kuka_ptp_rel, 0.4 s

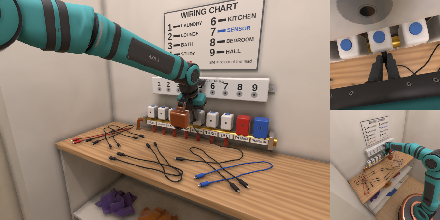R joints 20 12 95 9 46 162, 835 -252 132, 46 -5 -89, -10 -99 0, 12. Camera 80 -456 366, 88 41 -25, 42 -91 -2

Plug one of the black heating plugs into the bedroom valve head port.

PTP_REL {A1 0.00, A2 0.06, A3 -0.12, A4 -0.05, A5 0.25, A6 0.03}
GRIP(21.7)
